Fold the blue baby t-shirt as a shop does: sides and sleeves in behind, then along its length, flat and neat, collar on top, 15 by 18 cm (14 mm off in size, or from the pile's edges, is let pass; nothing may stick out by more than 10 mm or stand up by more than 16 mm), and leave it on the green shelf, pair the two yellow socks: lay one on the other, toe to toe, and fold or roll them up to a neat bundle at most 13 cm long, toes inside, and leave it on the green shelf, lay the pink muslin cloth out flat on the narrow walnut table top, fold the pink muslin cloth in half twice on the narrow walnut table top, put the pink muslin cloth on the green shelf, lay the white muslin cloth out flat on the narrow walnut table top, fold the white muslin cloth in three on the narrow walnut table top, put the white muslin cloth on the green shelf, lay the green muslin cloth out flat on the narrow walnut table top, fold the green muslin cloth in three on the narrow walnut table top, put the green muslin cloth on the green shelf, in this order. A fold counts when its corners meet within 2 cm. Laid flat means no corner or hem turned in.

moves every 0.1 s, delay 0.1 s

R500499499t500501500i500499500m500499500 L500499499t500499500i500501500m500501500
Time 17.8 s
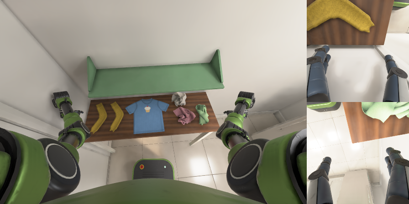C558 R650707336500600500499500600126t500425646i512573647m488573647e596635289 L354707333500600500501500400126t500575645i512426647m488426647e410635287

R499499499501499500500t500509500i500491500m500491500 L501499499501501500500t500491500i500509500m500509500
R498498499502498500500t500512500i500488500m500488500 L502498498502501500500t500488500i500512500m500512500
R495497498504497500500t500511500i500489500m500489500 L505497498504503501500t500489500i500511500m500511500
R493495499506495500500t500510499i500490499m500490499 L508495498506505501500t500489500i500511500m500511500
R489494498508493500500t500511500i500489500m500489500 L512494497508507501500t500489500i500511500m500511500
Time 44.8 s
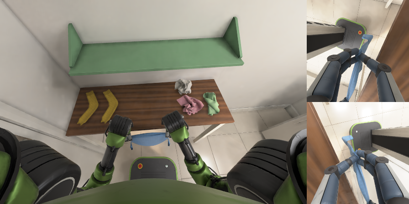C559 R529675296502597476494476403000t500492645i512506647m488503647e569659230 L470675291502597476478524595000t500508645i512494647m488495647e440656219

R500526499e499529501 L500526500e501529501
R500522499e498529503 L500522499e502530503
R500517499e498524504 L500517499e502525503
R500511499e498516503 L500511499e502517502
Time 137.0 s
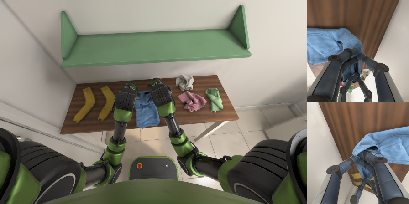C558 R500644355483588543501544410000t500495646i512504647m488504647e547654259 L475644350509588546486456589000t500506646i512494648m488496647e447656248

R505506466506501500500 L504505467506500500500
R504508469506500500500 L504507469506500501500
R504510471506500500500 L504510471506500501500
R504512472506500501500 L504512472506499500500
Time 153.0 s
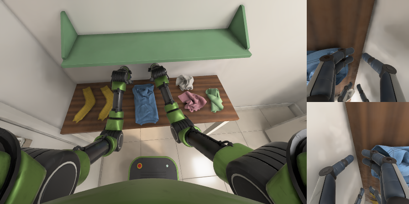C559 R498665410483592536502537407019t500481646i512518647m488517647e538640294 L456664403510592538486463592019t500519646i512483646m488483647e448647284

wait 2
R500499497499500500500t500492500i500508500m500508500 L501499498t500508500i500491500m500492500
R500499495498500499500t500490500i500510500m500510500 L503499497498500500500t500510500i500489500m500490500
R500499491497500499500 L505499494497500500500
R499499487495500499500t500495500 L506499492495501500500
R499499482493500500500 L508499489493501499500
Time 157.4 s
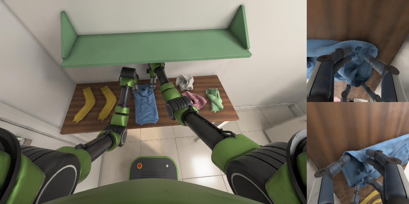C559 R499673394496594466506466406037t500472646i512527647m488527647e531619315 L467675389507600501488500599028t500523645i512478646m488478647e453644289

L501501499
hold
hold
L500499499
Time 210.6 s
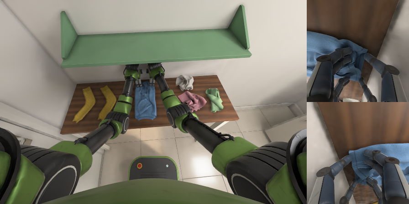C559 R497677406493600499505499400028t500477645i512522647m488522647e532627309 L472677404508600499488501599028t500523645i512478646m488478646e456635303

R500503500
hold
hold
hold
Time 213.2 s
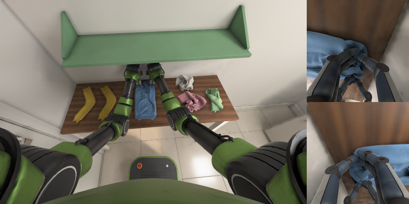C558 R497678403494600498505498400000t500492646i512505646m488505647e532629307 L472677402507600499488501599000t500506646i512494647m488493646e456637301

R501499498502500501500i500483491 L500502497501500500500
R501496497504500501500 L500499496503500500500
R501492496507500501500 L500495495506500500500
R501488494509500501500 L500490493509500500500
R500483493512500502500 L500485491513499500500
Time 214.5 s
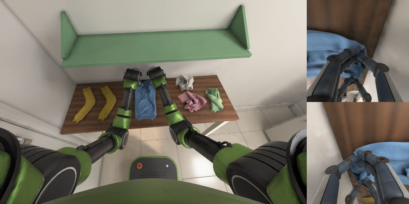C559 R498668400490597523504524403000t500492646i512505646m488505647e536641292 L472668398507597525487476596000t500505646i512494647m488493646e454646286

hold
hold
R501497498501500500500 L500497498501500500500
R501495497502500500500 L500495497502500501500
R501491495505500501500 L500491495505500501500
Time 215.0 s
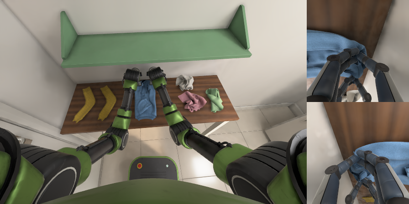C559 R498668400490597524503524403000t500492646i512505646m488505647e536641292 L472668398507596525487476596000t500505646i512494647m488493646e454646286

R500487493507500501500 L500488492507500501500
R500483489509500501500 L500484489509499500500
R500480486511500502500 L501480486511499500500
R501478483513500502500 L501478483513499500500
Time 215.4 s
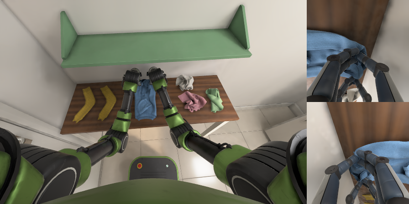C559 R498664397489594531503532405000t500492646i512505646m488505647e538644287 L472664395506594533487468594000t500505646i512494647m488493646e454648281

R502477481515501502500 L501476481515500501500
R502477479516501502500 L501477479516500500500
R501478477516501502500 L501478477516500500500
R501480476513500502500 L500481476514500500500
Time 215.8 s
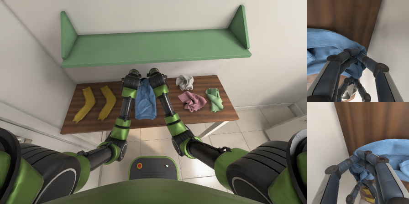C559 R498657392487588546502546411000t500492646i512505646m488505647e540649277 L473657390506588547487454588000t500505646i512494647m488493646e452652270

R501482475510500502500 L500483475510499500500
R501484473 L500484473507499500500
R501485472504500501500 L501485472
R502486470 L501486470
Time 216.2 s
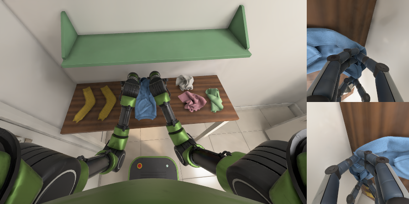C558 R498651384485582555501556417000t500492646i512505646m488505647e543652269 L473651382505582557486444581000t500505646i512494647m488493646e450654261

R502487468502500501500 L501487468502500500500
R501489467 L501489467
R501491467501500501500 L501490467502501499500
R501493467501500501500 L501493467
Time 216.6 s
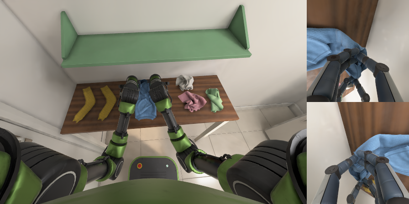C558 R499647375484581557500557418000t500492646i512505646m488505647e546654262 L473647373505581559486442581000t500505646i512494647m488493646e448655254

R501496468 L500496467
R501500468501500500500 L501500467501500500500
R501502468501500500500 L501502468
R501506467501500500500 L501506467
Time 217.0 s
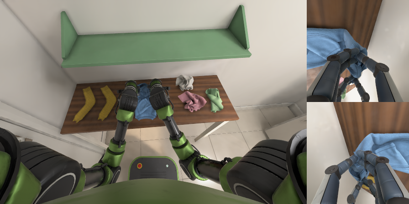C558 R497647366484580558499558419000t500492646i512505646m488505647e547655256 L471646364507580560486441580000t500505646i512494647m488493646e443656246

R501508467 L501508467
R501510467501500500500 L501510467501500500500
R501511468 L501511468
R501512469 L501513470
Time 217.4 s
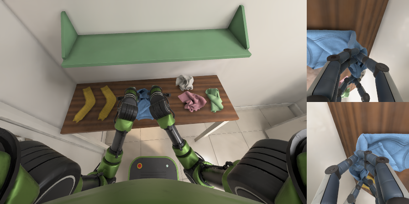C558 R497649356484580559499559419000t500492646i512505646m488505647e552656248 L471649354506579560486441579000t500505646i512494647m488493646e438655235

R501514471 L501514471
R501515473 L501515473
R501516474 L501516474
R501518476 L501518476
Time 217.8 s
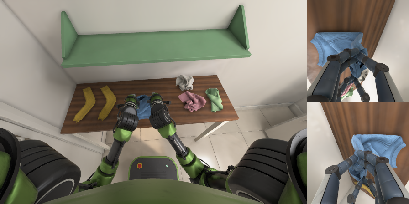C558 R497654347484579559499559420000t500492646i512505646m488505647e559656241 L472654345506579561486440579000t500505646i512494647m488493646e432653227

R501520477 L501520477
R501523478499500500500 L501523478499500500500
R502525479 L501524479
R501525481 L501525481
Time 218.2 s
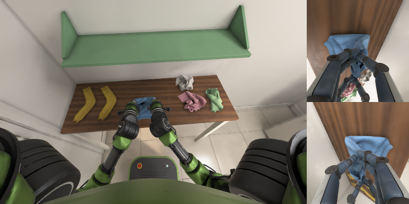C558 R497660340484580559499559419000t500492646i512505646m488505647e565655236 L472660338507579560486441579000t500505646i512494647m488493646e426650220

R501524484 L501524483
R501522486 L501521487
R501519489 L501519489
R501515492 L500514492
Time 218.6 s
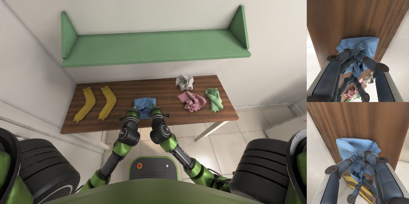C558 R498668335484580558499559419000t500492646i512505646m488505647e569654233 L472668333506580560486441580000t500505646i512494647m488493646e421648217

R500510495 L500510494
L500506497
hold
hold
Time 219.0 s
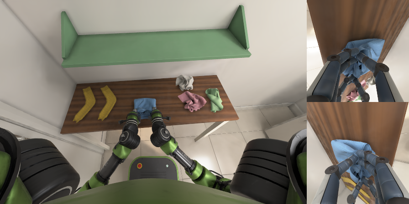C558 R498671334484580558499559419000t500492646i512505646m488505647e571653232 L472671332507580560486441580000t500505646i512494647m488493646e420647216

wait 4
R500500500
hold
hold
R500501500498500500500t500521488i500486493m500483491 L500500500498500500500t500477487i500517492m500515493
R500501500497500500500t500506495i500500498m500498497 L500500500497500500500t500494495i500502497m500502498
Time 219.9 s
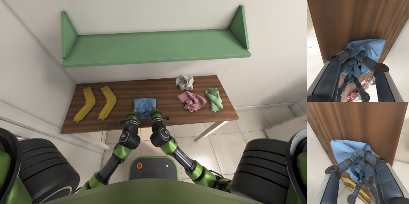C558 R498671334484580558499558419000t500492646i512505646m488505647e570653232 L472671332507580560486442580000t500505646i512494647m488493646e420648216

R500501500496500500500t500486499i500517500m500517499 L500500500496500500500t500516499i500488499m500484500
R501500500496499500500t500479500i500522501m500520500 L500501500496500500500t500522499i500482499m500478500
R500500500496499500500t500475501i500524501m500523500 L501501500496501499500t500525500i500476500m500476500
R500500500496499499500t500485501i500515501 L501501500496501499500i500482501m500486501
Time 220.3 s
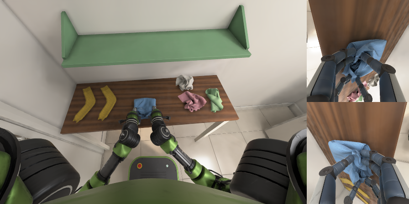C558 R498672334484583554500554416037t500471645i512526647m488524646e569654232 L472672332507583556486446583035t500527645i512476646m488472646e421648217

R500500500496500499500t500494500i500507500m500508500 L500499500496501500500t500508500i500490500m500495500
R501499500496500499500 L500498500496500500500t500502501i500497501
R501497501495500500500 L499497501495500500500
R501495502494500500500 L499495502494500500500
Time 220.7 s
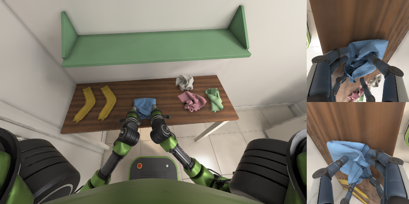C558 R498672334485585550500551414044t500469645i512530647m488529646e567654233 L472671332507585552487449585044t500531646i512470647m488470646e423649217

R501493504492500499500 L499493504492500499500
R500491505490500499500 L499491505489500499500
R501490506487499499500 L498490505487501499500
R500488506486499499500 L498489506486501499500
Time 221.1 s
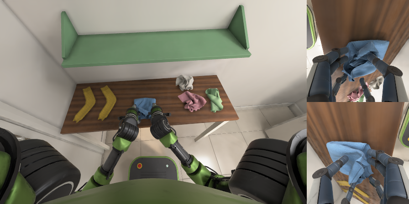C558 R498670335485590541501542409044t500469645i512530647m488529646e562655237 L472669333508590543486458590044t500531646i512470647m488470646e429651222

R501488506486499499500 L498488506486501499500
R501489505487499499500 L499488506487501499500
R501490504488499499500 L499490505488501499500
R501492504490499499500 L499492503490501500500
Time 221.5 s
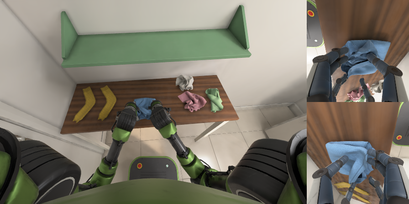C558 R498666337486595527502528404044t500469645i512530647m488529646e555656244 L471666335510595529487472595044t500531646i512470647m488470646e436654230

R500493503492499499500 L499494502493501500500
L499495501495501500500
R500497500 L500497500
hold
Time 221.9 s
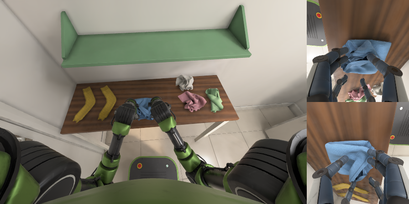C558 R498665338486597521503521402044t500469645i512530647m488529646e552656248 L471665335510597523488479597044t500531646i512470647m488470646e438655235

R501499499499500500500
hold
hold
hold
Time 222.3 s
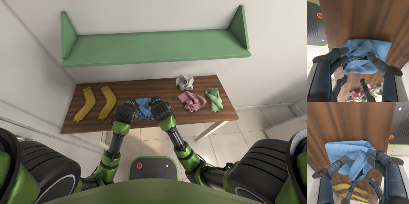C558 R499665338486597520503520402044t500469645i512530647m488529646e552656249 L471665335510597522488479597044t500531646i512470647m488470646e439655236

L500498498499500500500
L501496497498500500500
L501492496496500500500
L502489496495500499500
L501487498494500499500
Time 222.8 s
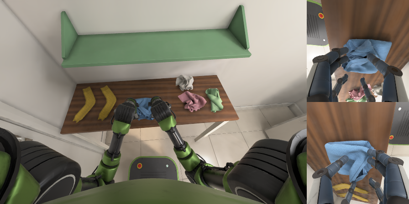C558 R499665338486597520503520402044t500469645i512530647m488529646e552656249 L471663335510598520488482598044t500531646i512470647m488470646e440655238

L501486500494500499500
L501488501494500500500
L501490502
hold
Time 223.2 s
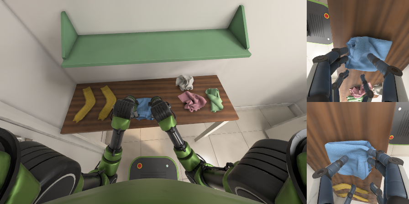C558 R499665338486597520503520402044t500469645i512530647m488529646e552656249 L471659335511598513488488599044t500531646i512470647m488470646e442656244

L500497500499500500500
hold
hold
hold
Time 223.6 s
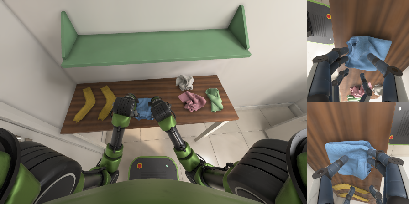C558 R499665338486597520503520402044t500469645i512530647m488529646e552656249 L471659335511599512488490599044t500531646i512470647m488470646e443656246

L501499498501500500500
L501499496503500500500
L502500492506500500500
L502501488509500501500
L503502484512499501500
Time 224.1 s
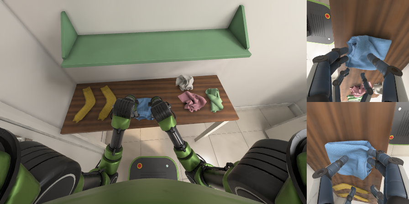C558 R499665337486597520503520402044t500469645i512530647m488529646e552656248 L472659333511598517488485598044t500531646i512470647m488470646e441656241

L503503482514499501500
L504505480517499501500
L504506480519499502500
L504509480521499502500
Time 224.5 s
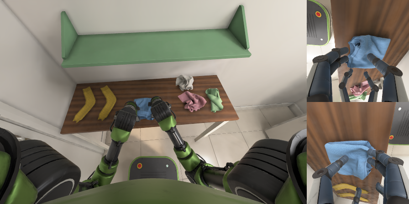C558 R499665338486597520503520402044t500469645i512530647m488529646e552656249 L473660328509594533486468594044t500531646i512470647m488470646e432653227

L504510481521499502500
L505512483520499502500
L505513486519500502500
L505513489516500502500
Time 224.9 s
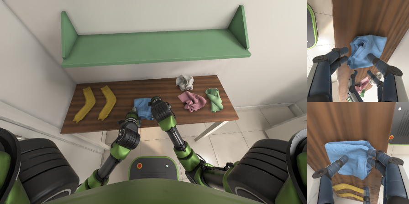C558 R499665338486597520503520402044t500469645i512530647m488529646e552656249 L474663324506585553486448584044t500531646i512470647m488470646e416647218

L504512491514500502500
L503509494510500501500
L502506496508500501500
hold
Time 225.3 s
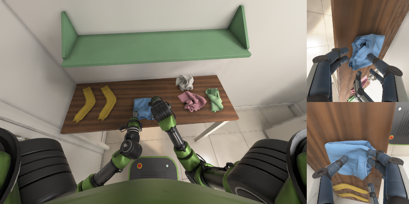C558 R499665338486597520503520402044t500469645i512530647m488529646e552656249 L475667322505577563487438577044t500531646i512470647m488470646e408645219

L501501498
hold
hold
hold
L500501501
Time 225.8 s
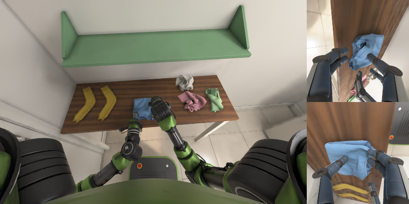C558 R499665338486597520503520402044t500469645i512530647m488529646e552656249 L475667321505576565487436576044t500531646i512470647m488470646e407644219

L500502502500499501500
L501503505
L501504507500499502500
L501505511500499502500
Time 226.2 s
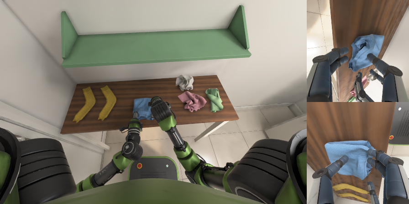C558 R499665338486597520503520402044t500469645i512530647m488529646e552656249 L475668323503576565487436576044t500531646i512470647m488470646e409645219

L500505514500499503500
L501505517500499504500
L501504518499499504500
L500502520
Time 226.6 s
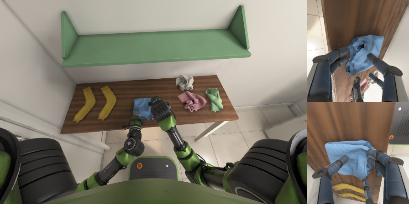C558 R499665338486597520503520402044t500469645i512530647m488529646e552656249 L475670329499576564489436576044t500531646i512470647m488470646e414647220

L499501520500499502500
L499500520
L499499518
L499498516
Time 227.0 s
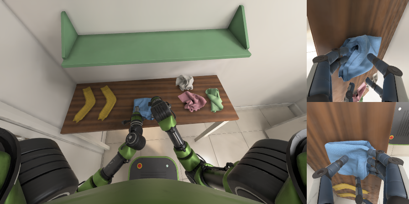C558 R499665338486597520503520402044t500469645i512530647m488529646e552656249 L475670335498576564489436576044t500531646i512470647m488470646e420650222

L499498513
L499498509
L500499506
L500499503
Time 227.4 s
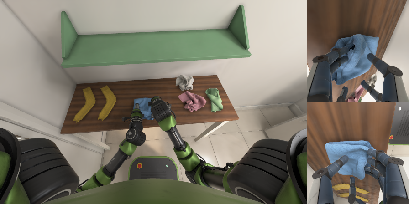C558 R499665338486597520503520402044t500469645i512530647m488529646e552656249 L474670338498576565489436576044t500531646i512470647m488470646e423651223

hold
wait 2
L500499498
L500499495
L501499492
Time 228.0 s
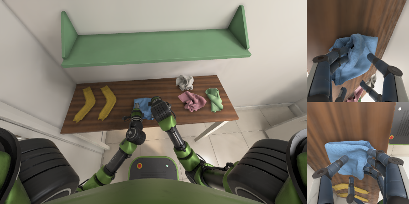C558 R499665338486597520503520402044t500469645i512530647m488529646e552656249 L474670338498576565489436576044t500531646i512470647m488470646e423651223

L501499488
L501499485
L501499483
L502499483
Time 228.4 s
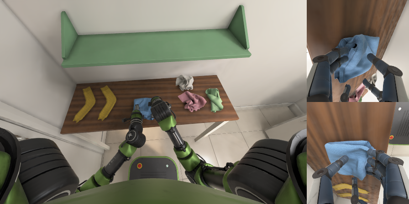C558 R499665338486597520503520402044t500469645i512530647m488529646e552656249 L475669334498576565489435576044t500531646i512470647m488470646e420650222

L502499484
L502499487
L501499490
hold
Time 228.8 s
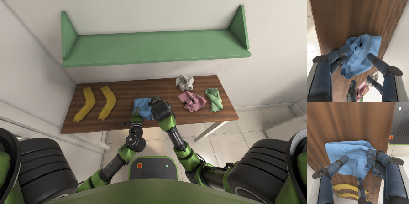C558 R499665338486597520503520402044t500469645i512530647m488529646e552656249 L475669330498576565489435576044t500531646i512470647m488470646e416648221

hold
hold
hold
R500499500 L500496499499500500500
R500498500 L500493499497500499500
